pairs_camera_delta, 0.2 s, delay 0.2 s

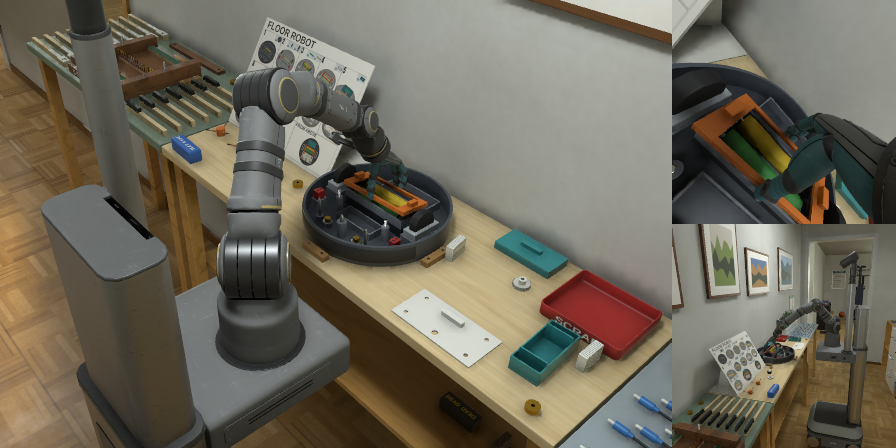R 106 -75 1546, -5 87 50, 75 -29 59, 71, tips 12 -2 105, 17 82 105, 4 83 105. Base. Camera 922, 1 -81 -59

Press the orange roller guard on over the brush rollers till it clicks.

position x=-3 y=+6 z=+2 grip=-14 thumb thumb_x=+0 thumb_y=+15 thumb_z=+1 index index_x=-1 index_y=-10 index_z=+2 middle middle_x=+1 middle_y=-4 middle_z=+0
